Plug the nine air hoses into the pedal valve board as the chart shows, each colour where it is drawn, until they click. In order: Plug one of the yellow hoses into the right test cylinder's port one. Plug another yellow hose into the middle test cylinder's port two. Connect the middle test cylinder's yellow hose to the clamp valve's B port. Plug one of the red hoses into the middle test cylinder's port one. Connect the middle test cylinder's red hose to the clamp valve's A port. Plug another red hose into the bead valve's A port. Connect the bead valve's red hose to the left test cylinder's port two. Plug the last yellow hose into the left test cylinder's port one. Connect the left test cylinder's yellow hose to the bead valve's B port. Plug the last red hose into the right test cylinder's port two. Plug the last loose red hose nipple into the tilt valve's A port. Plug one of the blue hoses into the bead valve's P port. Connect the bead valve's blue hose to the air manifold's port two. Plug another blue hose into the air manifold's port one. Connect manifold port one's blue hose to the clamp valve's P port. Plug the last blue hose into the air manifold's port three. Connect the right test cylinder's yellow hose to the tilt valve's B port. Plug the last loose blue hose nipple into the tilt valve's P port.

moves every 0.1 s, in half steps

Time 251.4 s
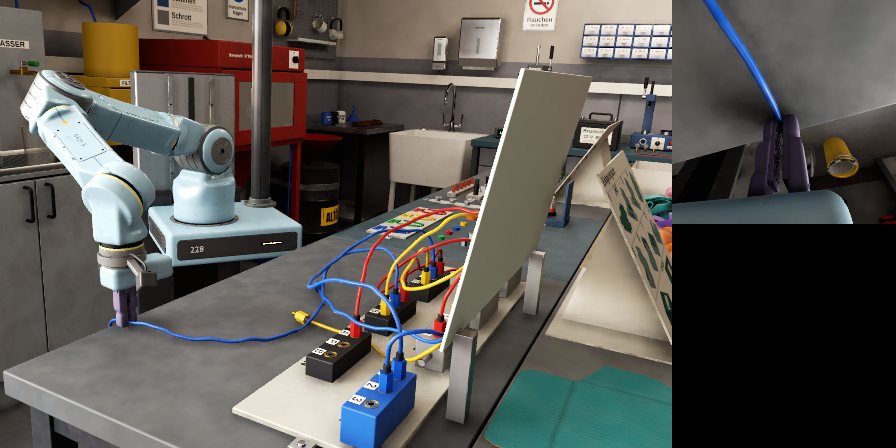C514 R424602463501600500439500421004e376522523

R492470502
R490446506e491470516
R489432508e491462520
R489426508e496456520
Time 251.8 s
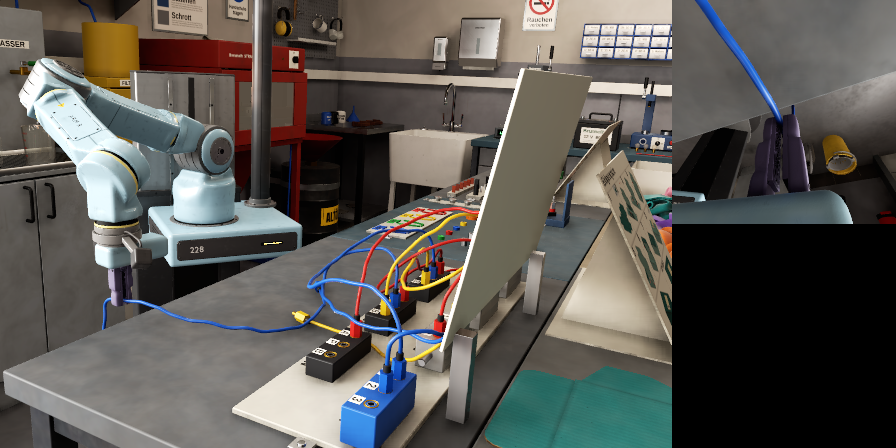C514 R422594464500600499439500421004e374516526

R493424505e500454521
R494424503500502500500e506454519
R496424503e510454519
R499424502502502501500e513456518
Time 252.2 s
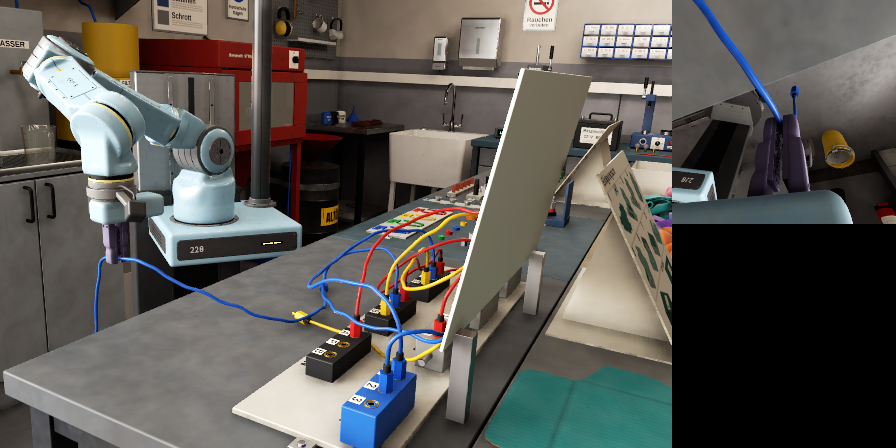C514 R420576465500600499438500422004e375506531

R501422503500504500500e514458517
R504424502500506500500
R504426500500506500500
R523436492500508500500
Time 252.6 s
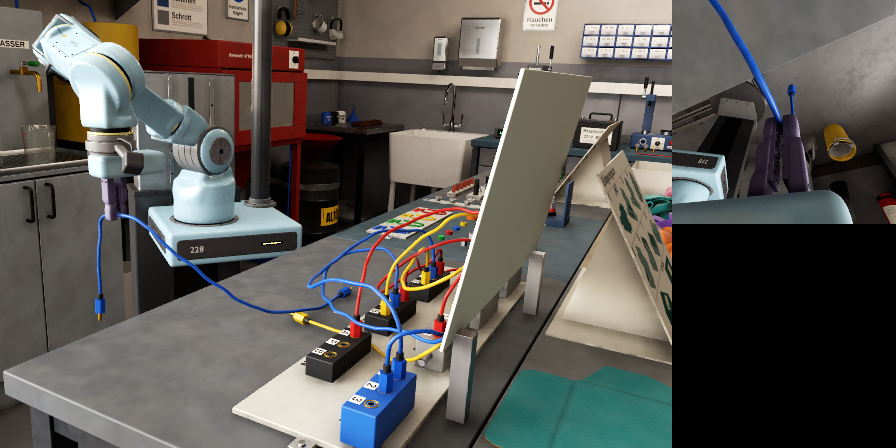C514 R421559465500600499435500424004e379497534

R541448483500510500500
R557468474500512500500
R563488468500514500500
R566502465500512500500e558518461
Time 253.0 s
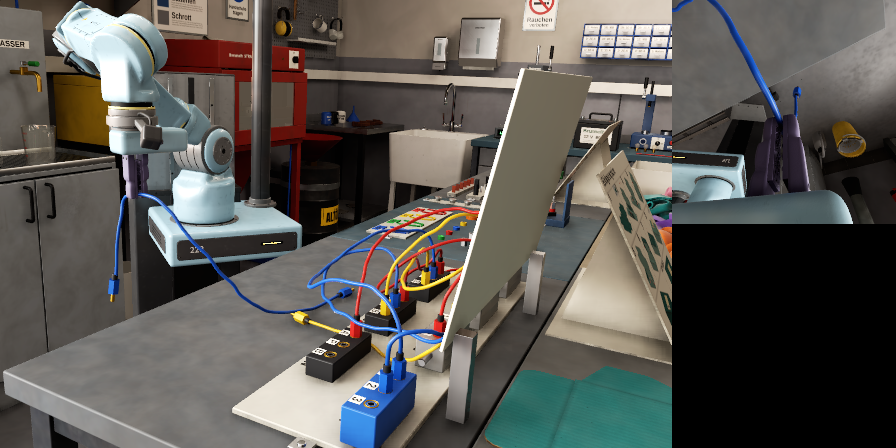C514 R432551460500600500428500430004e390494530

R564508466500510500500e552526462
R547512476500508500500e538528468
R532510483e520528476
R515506492500502500500e507518488
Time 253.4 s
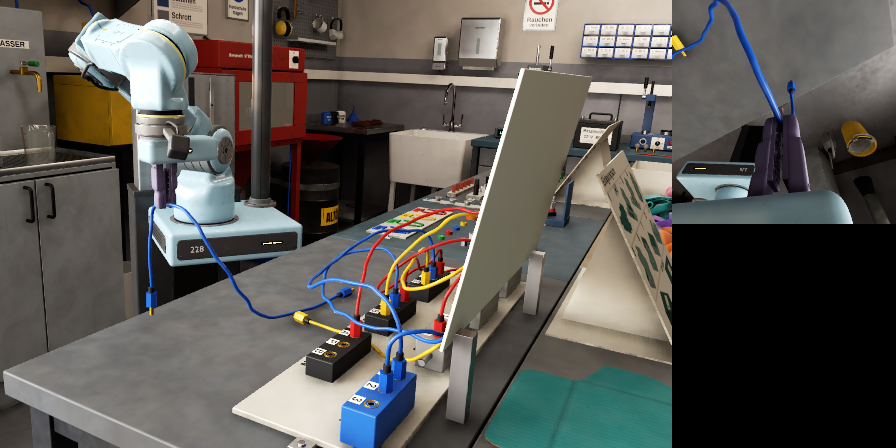C514 R443553454500600500425500434004e399500523

hold
R500500500
hold
hold
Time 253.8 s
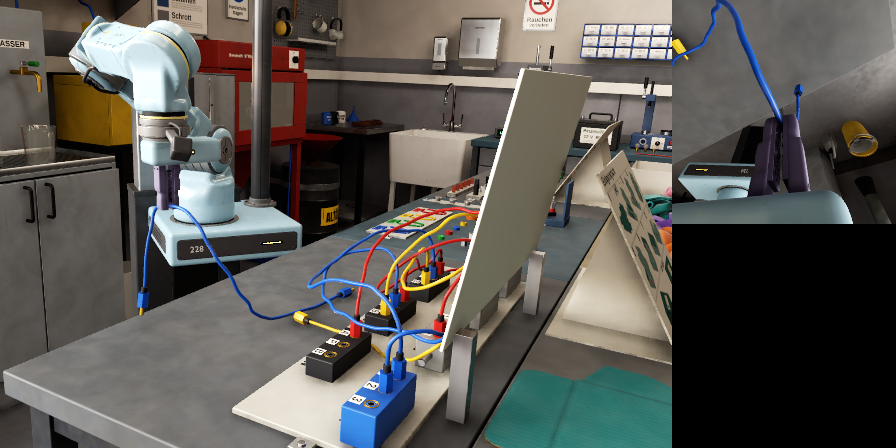C514 R443553454500600500424500435004e399501523

R506506497500502500500
R517516493500506500500
R531530485498508499500
R538538475496510498500
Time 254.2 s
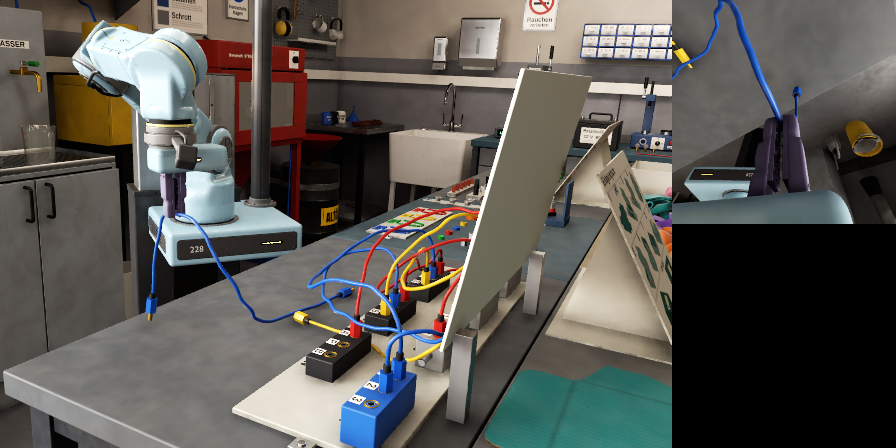C514 R447557452500600500422500438004e402503521

R539542462494512494500
R537540449489510492500
R531538442483510489500
R527538442482508488500
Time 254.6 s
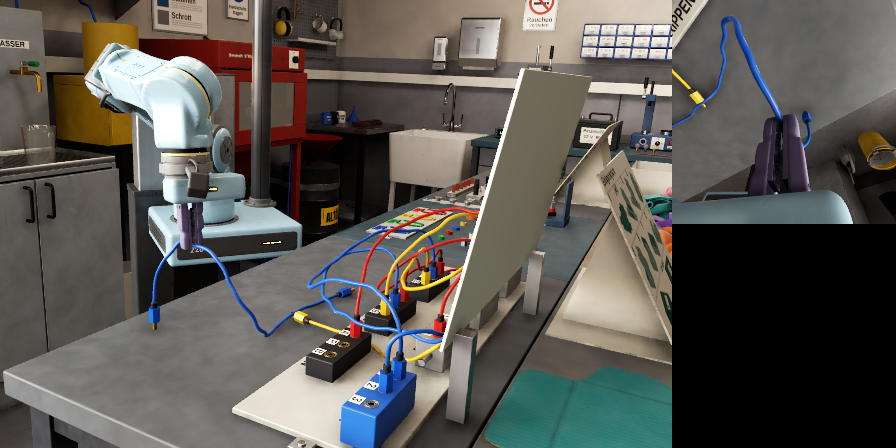C514 R455566442506600492417500444004e409511515

R525542445483508489500
R526546448484508491500
R524548447482508490500
R522550451482508490500e513548484
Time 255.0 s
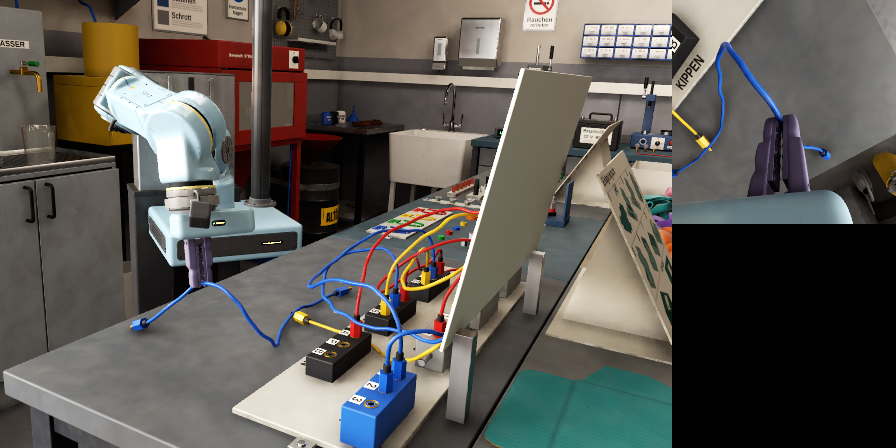C514 R460575431512597480414500449004e413520511

R520554454484506491500e513552484
R521556457484502491500
R519558460484502491500
R515562465486502492500
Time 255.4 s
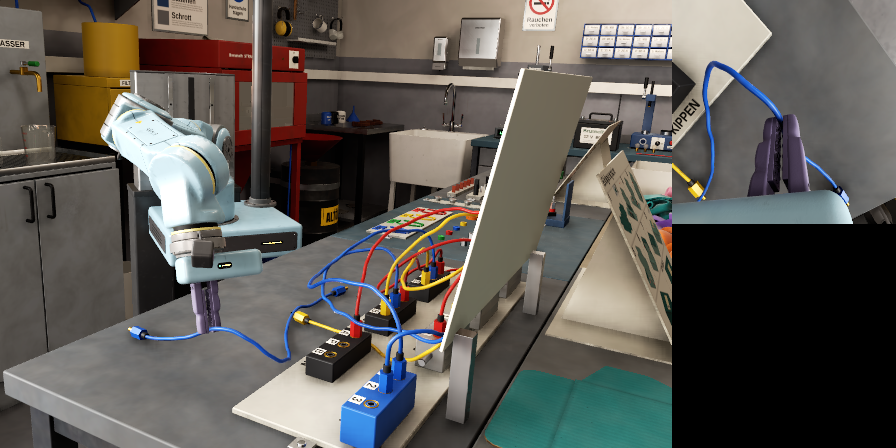C514 R464587421517594469412500452004e417531508

R511552472488500493500
R508536481491498495532
R503520490495500497500
R502510496496500498500
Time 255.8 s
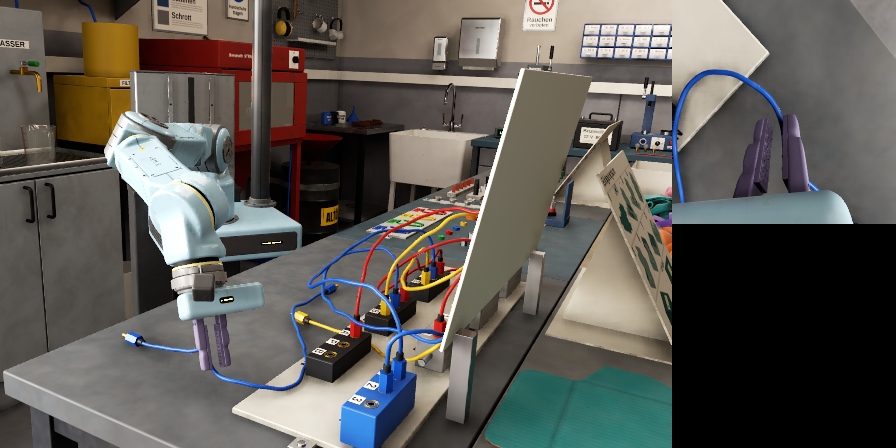C514 R466596417521591464412501452018e418538507

hold
hold
hold
hold
hold
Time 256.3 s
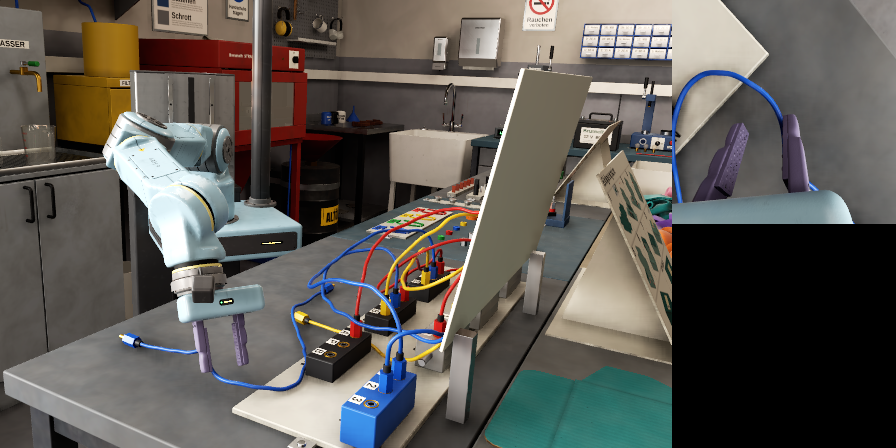C514 R466596417521590463412501452036e417538507

R491496495502500501500
R481492490504498502500
R470482488507496504500
R464472494511494506500
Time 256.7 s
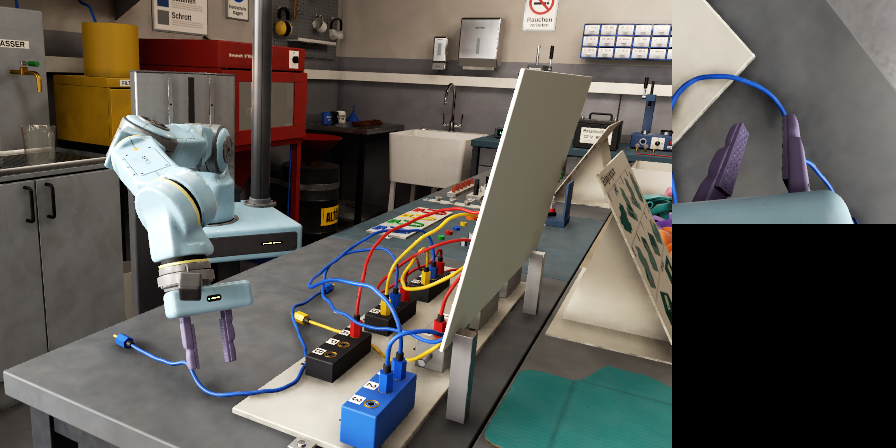C514 R462594415520592467413501450036e419539507

R468458501515494510500
R477454505518494512500
R489462508515494510500
R493476508511496506500
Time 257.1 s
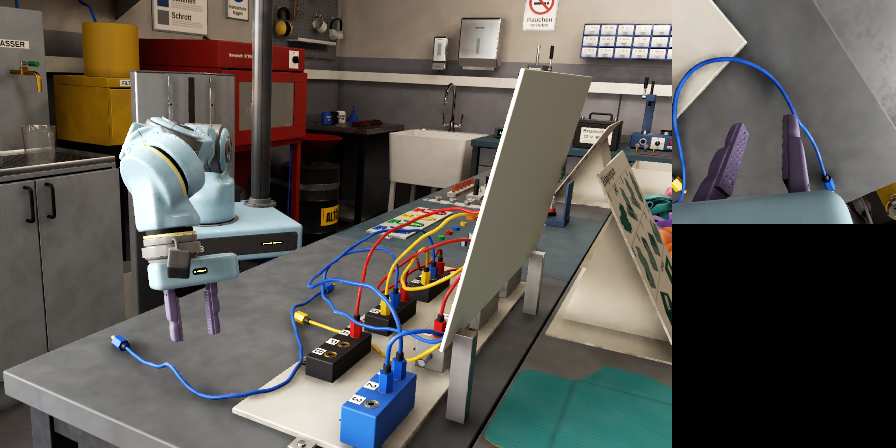C514 R457585416515596478416500446036e430539507

R495488504
R501500503
R497502501501500503500
hold
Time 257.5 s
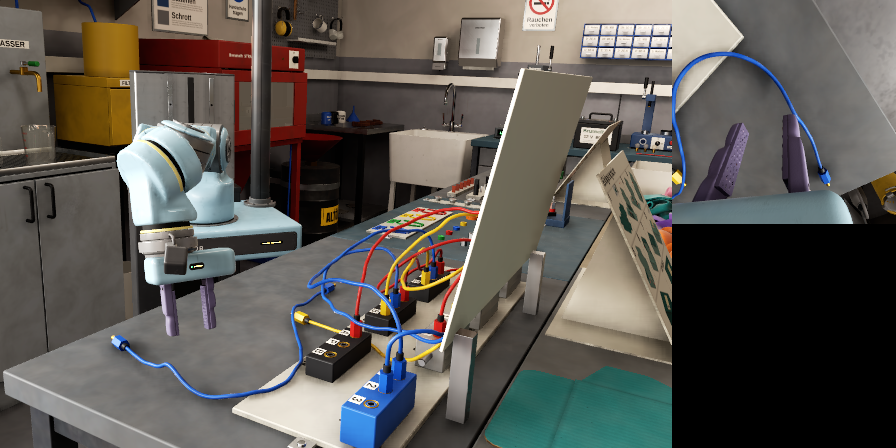C514 R456584417513597479416500446036e435540507

hold
hold
hold
hold
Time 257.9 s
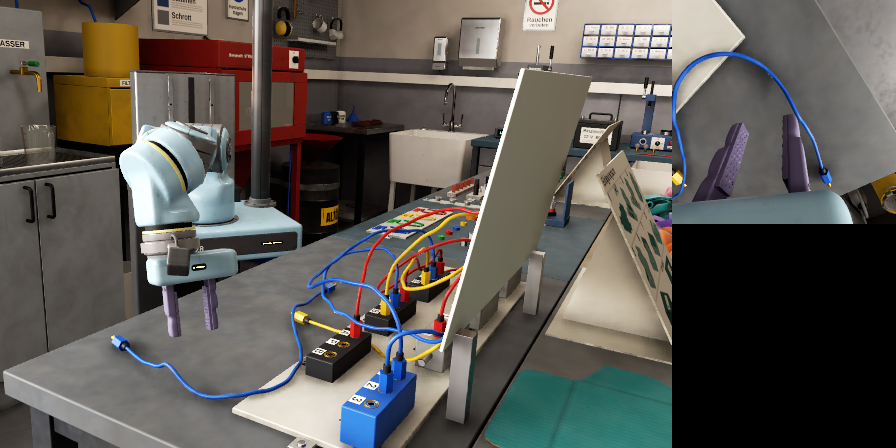C514 R457584417513597479416500446036e436541507

hold
hold
hold
hold
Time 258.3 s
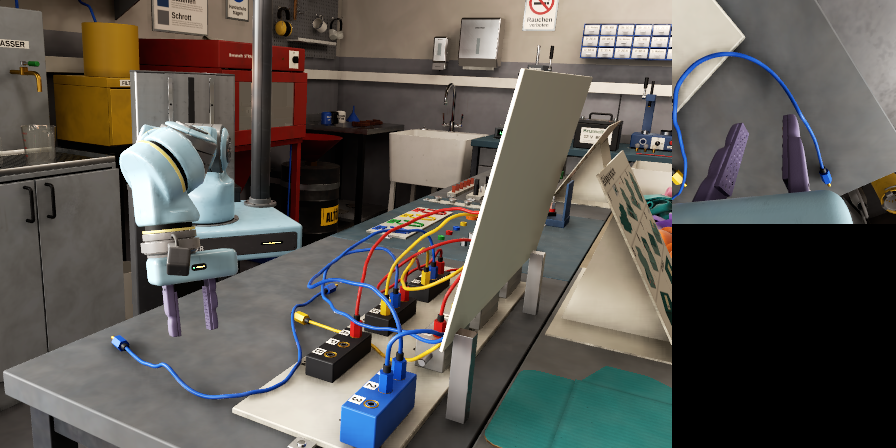C514 R457584417513597479416500446036e436541507

hold
hold
hold
hold
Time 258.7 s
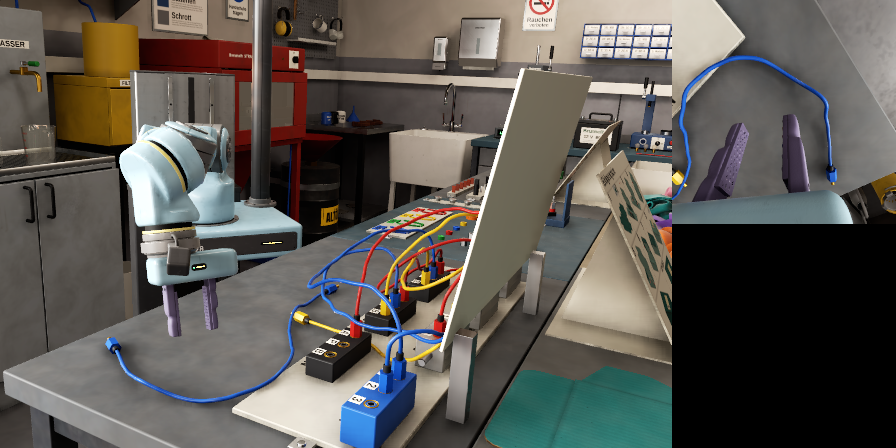C514 R457584417513597479416500446036e436541507

hold
hold
hold
hold
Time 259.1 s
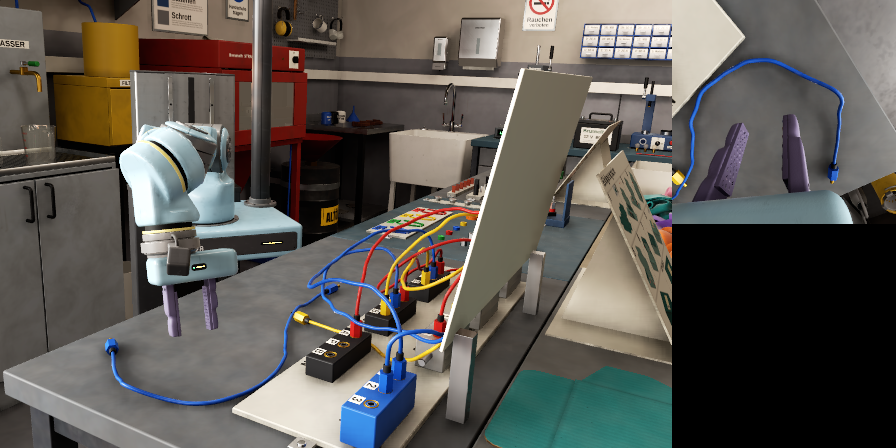C514 R457584417513597479416500446036e436541507

hold
hold
hold
hold
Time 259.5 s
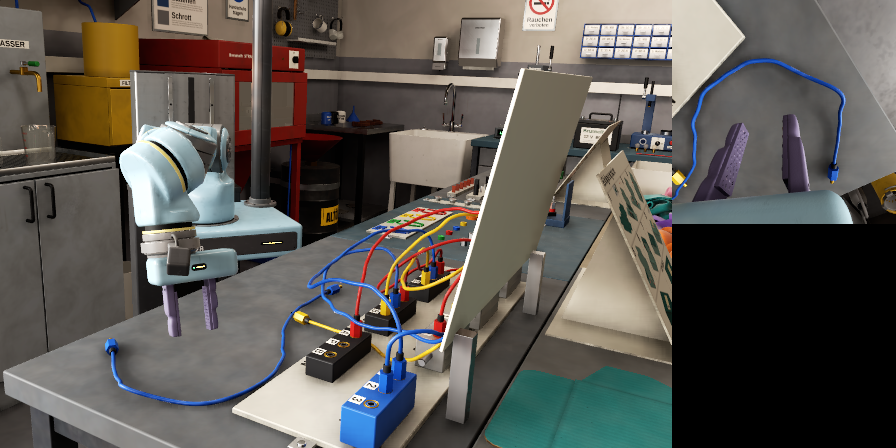C514 R457584417513597479416500446036e436541507

hold
hold
hold
hold
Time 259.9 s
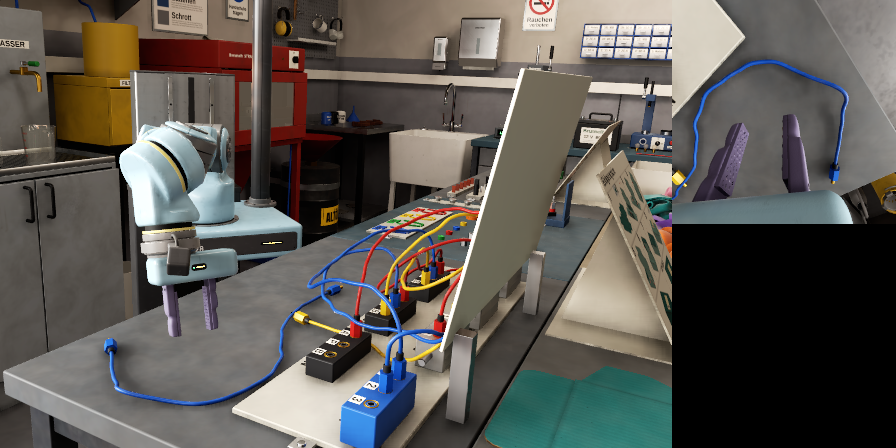C514 R457584417513597479416500446036e436541507

hold
hold
hold
R485500510505504503482
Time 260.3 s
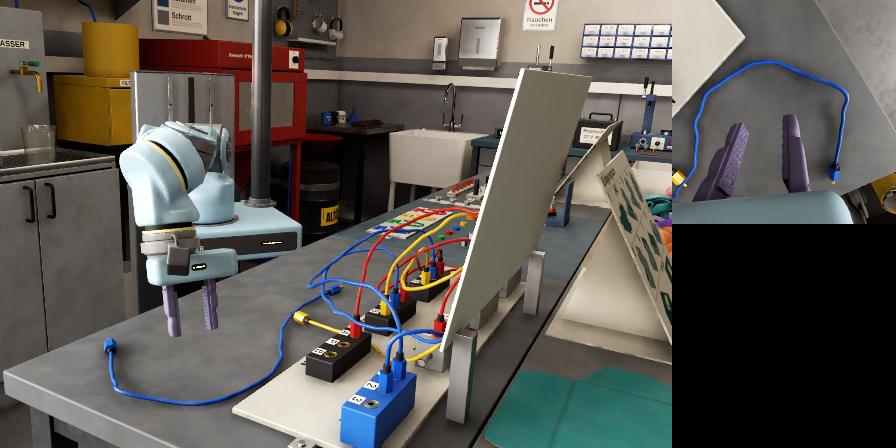C514 R457584417513597480416500446036e436541507

R467504523511506506500
R444508536518510510500
R435516544523514512500
R430520549526514514500
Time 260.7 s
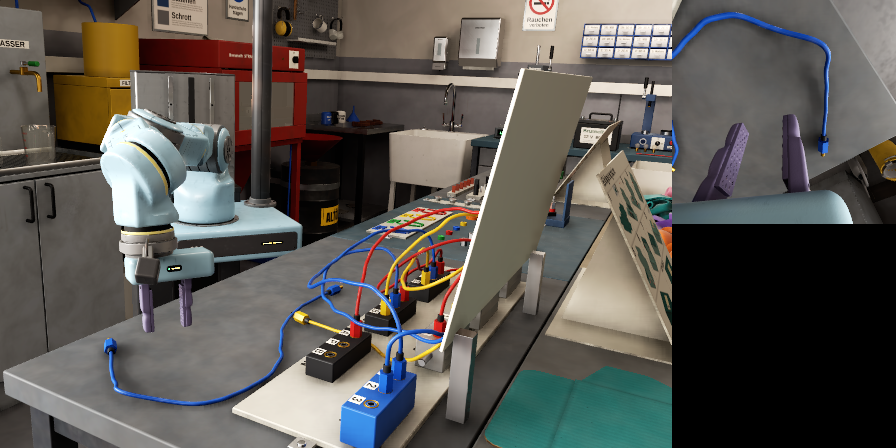C514 R445587425504600492412500453035e422536507

R427524547527512513500e460510499
R429530543530512512500e479526498
R432536538529512513500e489536499
R448532529522508510500e498532495
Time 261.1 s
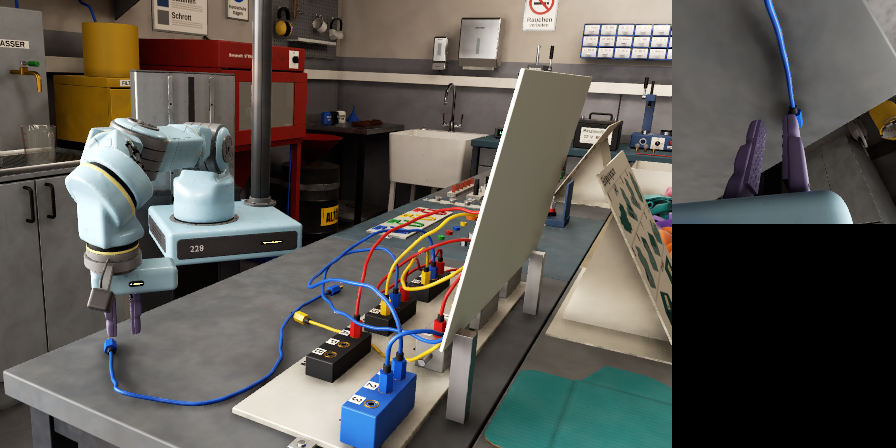C514 R430593434495599512408500461018e415540507

R465524518515504506500e504526500
R484512509
hold
R499500502502502501500
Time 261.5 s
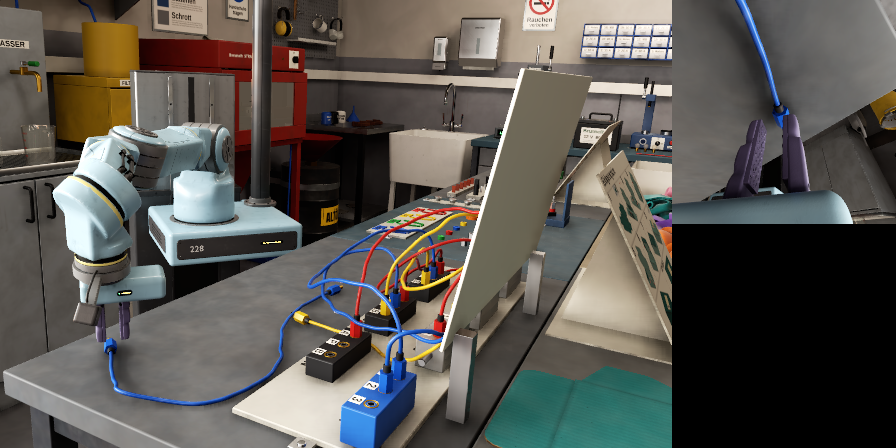C514 R427595435493598517407500462018e415543507

hold
R500500500500500500500
hold
hold
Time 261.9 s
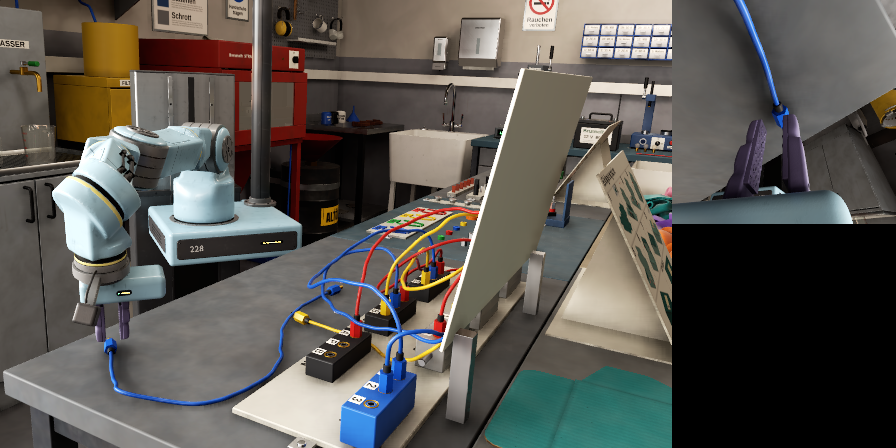C514 R426595435493598517407500462018e415543507

R500510496
R499518493
R500524496
R501522498
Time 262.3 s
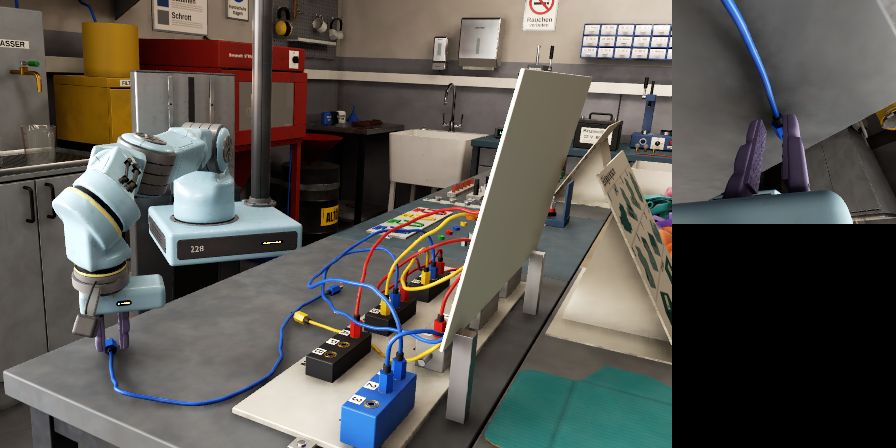C514 R427599434493598517407501462018e419546506

R500516500
R502510501
hold
hold
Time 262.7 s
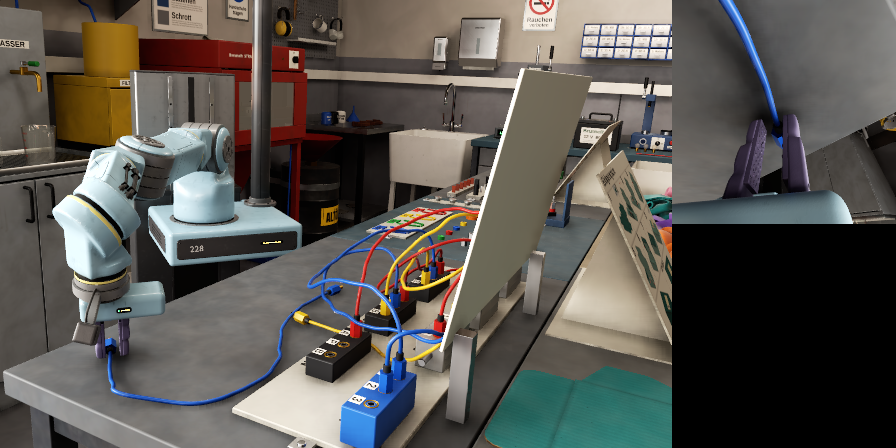C514 R426601435493598517407500462018e418547506

R501500498
hold
hold
hold
R502500501500500500482
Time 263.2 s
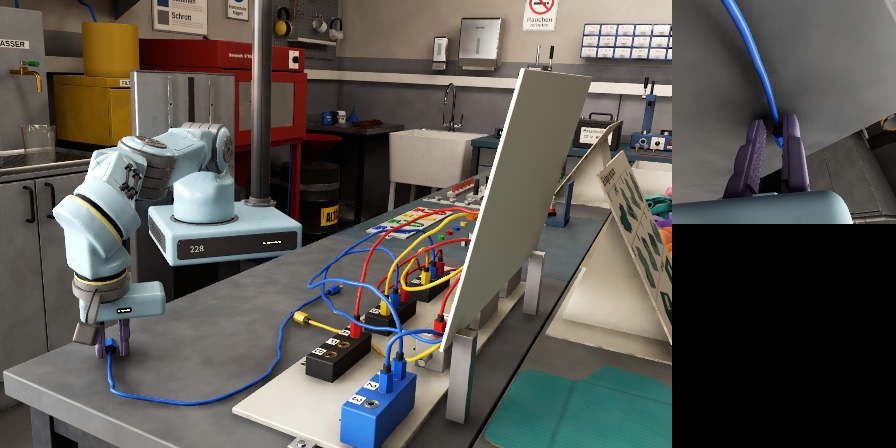C514 R427601434493598517407500462018e419548506

hold
hold
hold
hold
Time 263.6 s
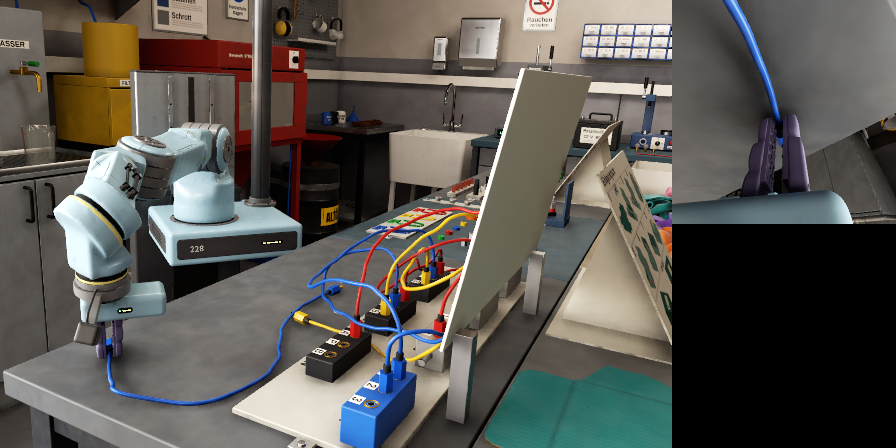C514 R427601434493598517407500462008e418547506

hold
hold
hold
R506478501496502498500e470486504
R512456502490504497500
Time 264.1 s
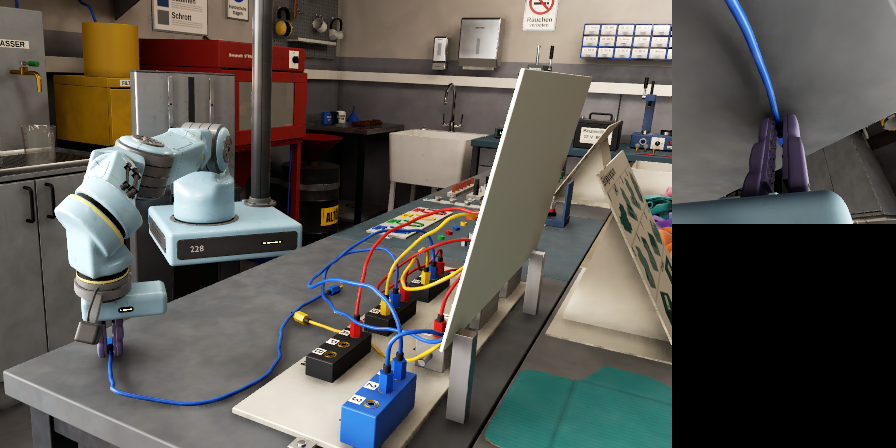C514 R428599435494598517407500463007e416546506

R519436503483508493500
R529432505478510490500
R538430502472512489500
R541438500469514490500
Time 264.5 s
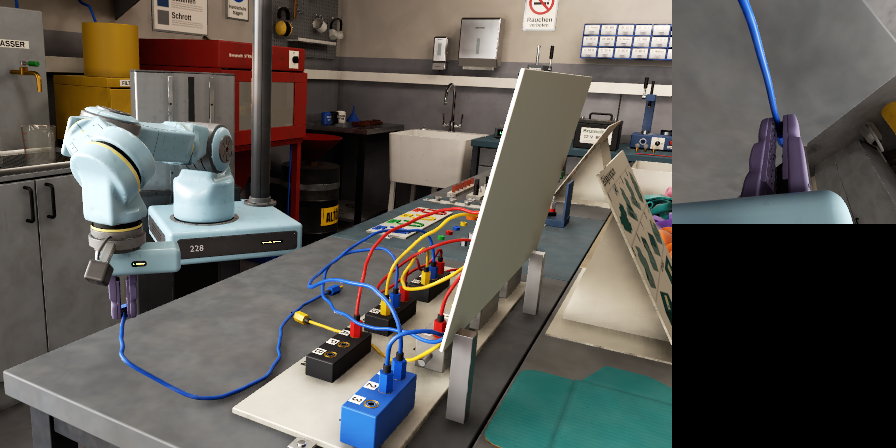C514 R433585435500600500405500470007e401534510

R546446495469514490500
R548450492466514491500
R547452489466514491500e481468515
R546456486468512492500e489476512
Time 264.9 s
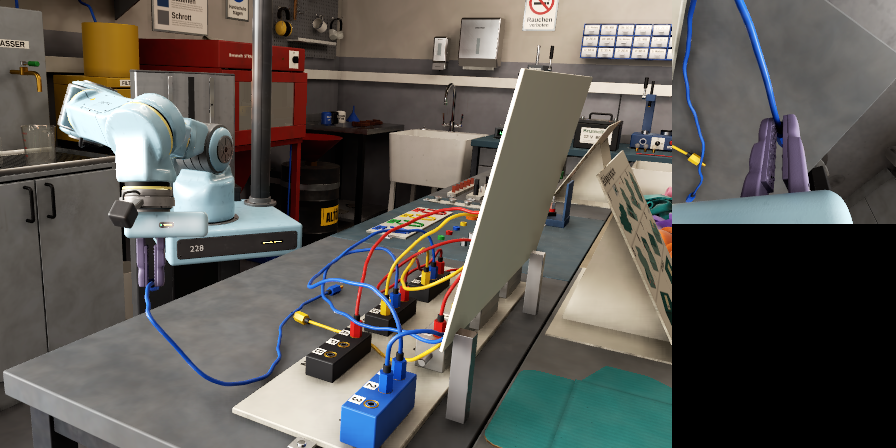C514 R443574434505597476402500480007e395525514

R547458485465512493500e495474509
R548458483464512494500e505470507
R549458481465512497500e513474505
R550460479465512497500
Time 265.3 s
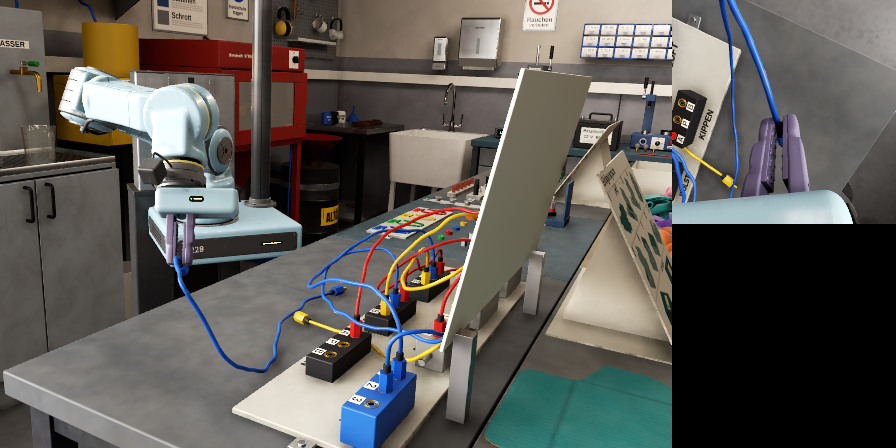C514 R452566430506589454401500488007e396519515

R554460477463512496500
R555462475465512497500
R555464473464510499500
R555466470462508500500e542496493
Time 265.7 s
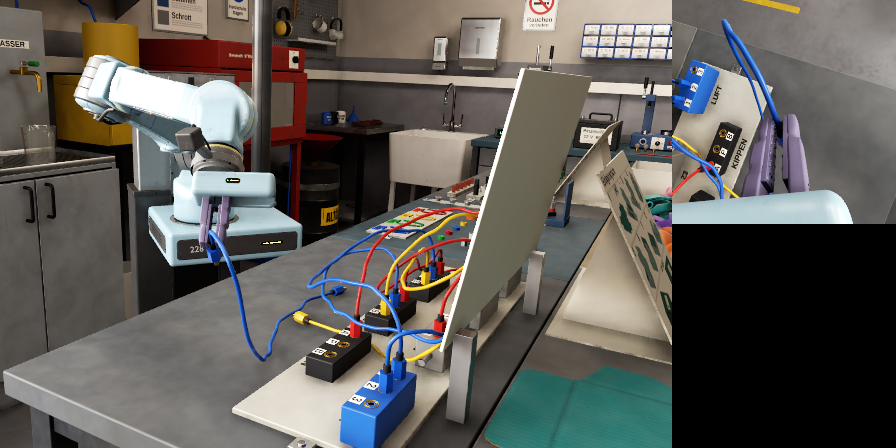C514 R465557424502571430400501498007e404514515

R556472469462506500500e544508490
R555478466463502501500e548514487
R554480463463500501500e546522486
R554482459462498500500
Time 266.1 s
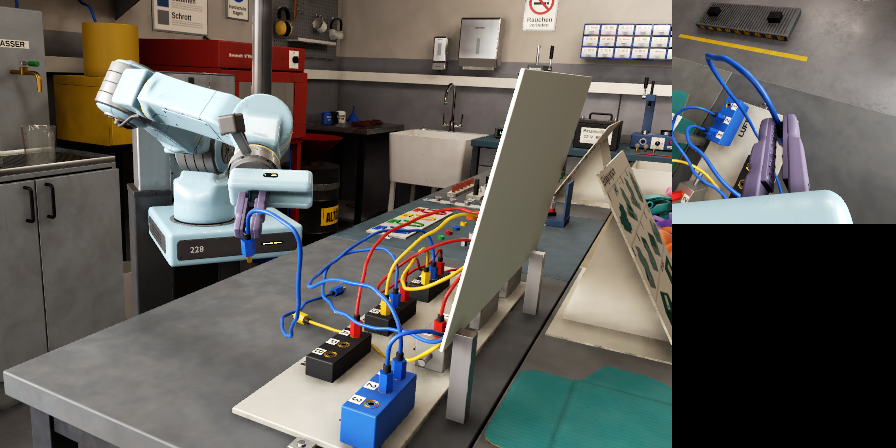C514 R477551417500549413400501500007e414517512

R553486456462494500500
R552488455463492501500
R554486454464490499500
R559488450464488499500
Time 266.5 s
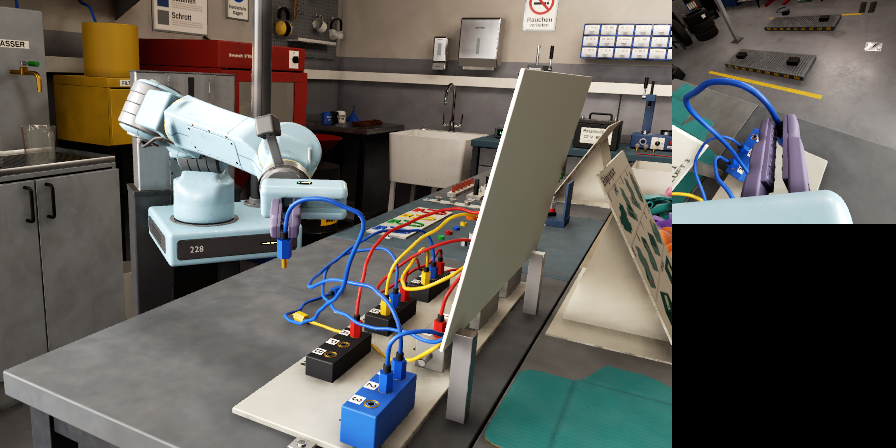C514 R489548407506524403400501494007e425525509

R564492448468482496500
R572494448474478497500
R569498453480474498500
R558500463486470497500
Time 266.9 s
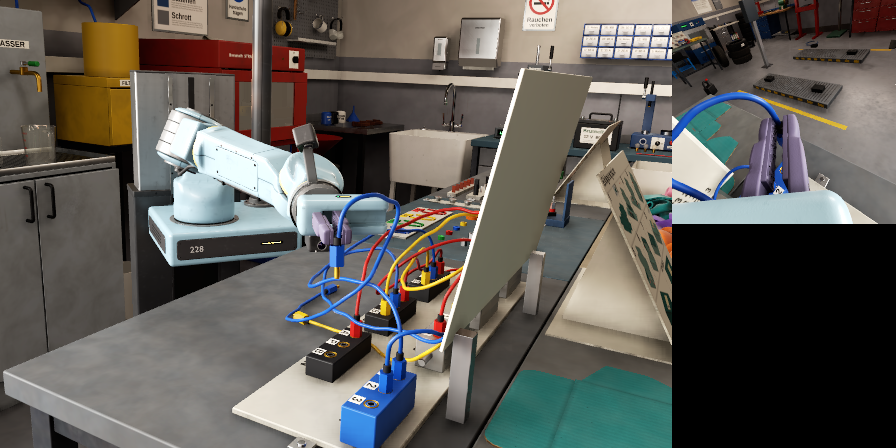C514 R505546396522505402402501478007e442536509

R543502471492472498500
R532502479496478500500
R522504489497484501500
hold
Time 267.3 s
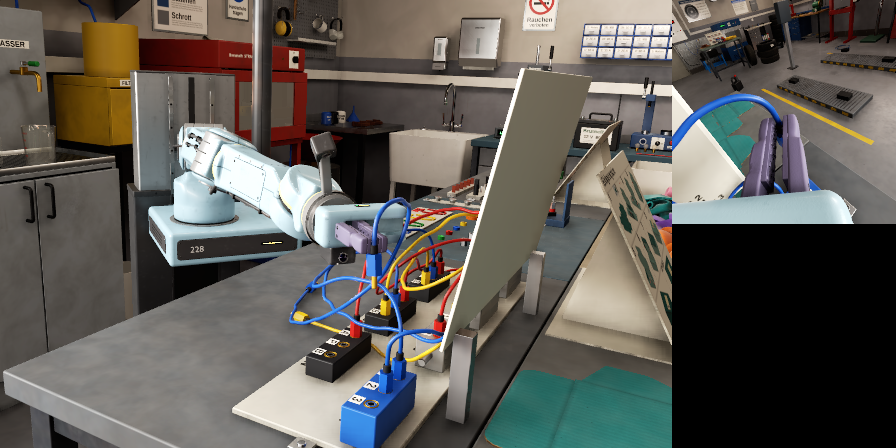C514 R513546392538501408408500462007e454544511

hold
R500498500
hold
R500502500
R500512500e502514501
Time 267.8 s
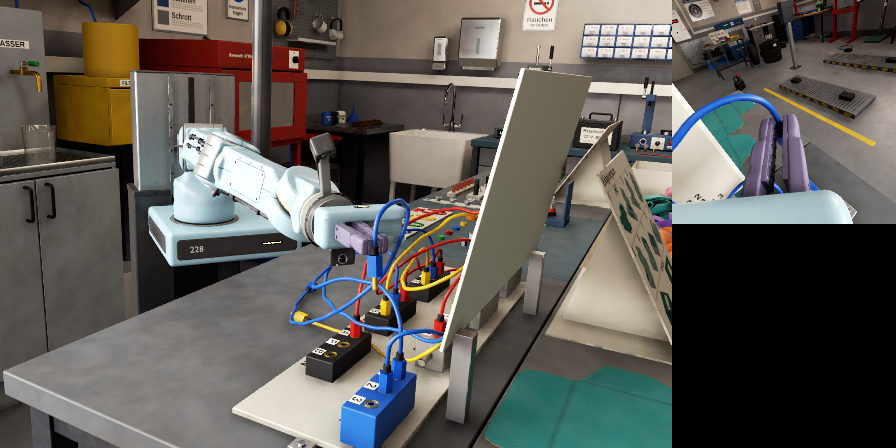C514 R513547392539501408408500461007e455545511

R500526500e502528501
R500540500e500542500
R500550500e498550499
R500556500e498552499
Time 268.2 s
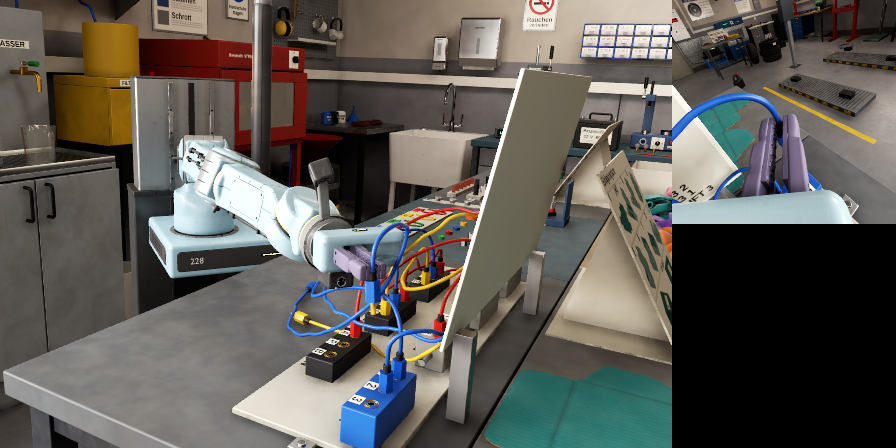C514 R512555392539501408408500461007e455553511

R500552500e500548500
R500548500e500548500
R500538500e500538500
R498540499e499540502
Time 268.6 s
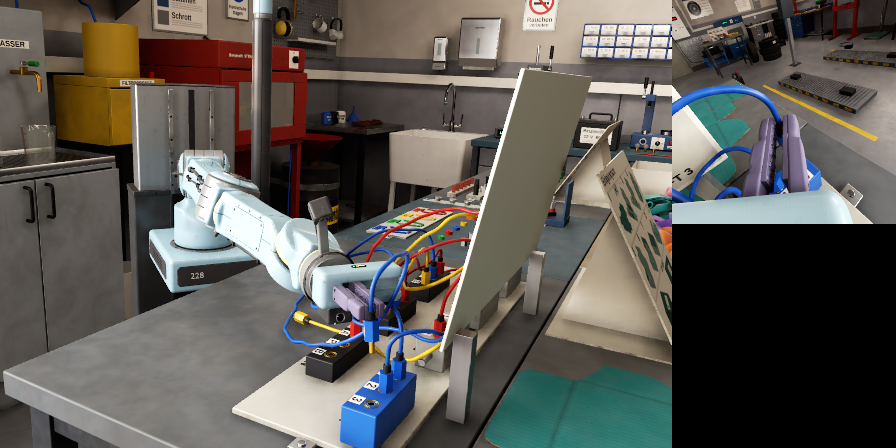C514 R513565392539501408408500461007e455563511

R500538500e500540500
R500538500e502538501
R500534500e502536501
R500524500e504530502
